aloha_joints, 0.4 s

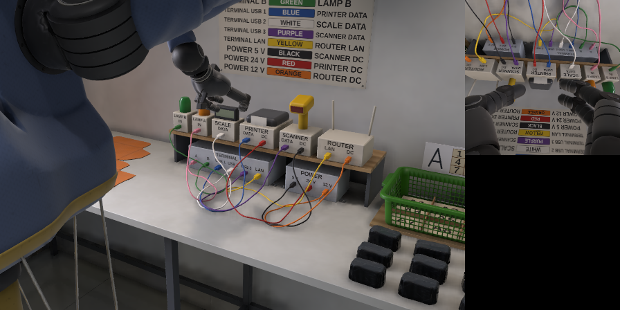R joints 116 30 -125 142 -84 -47 122, 677 -186 309, 76 -8 -65, 10 99 0, 60, tips 0 -42 168, 15 41 169, -15 40 169. Torso joints 780. Base. Camera -550 -763 662, 85 39 -35, 42 -91 0
[2.025, 0.515, -2.183, 2.484, -1.458, -0.822, 2.128, 0.40, 0.000, -0.042, 0.168, 0.015, 0.041, 0.169, -0.015, 0.040, 0.169, 0.780, 0.000, 0.000, 0.000]

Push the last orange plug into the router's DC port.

done
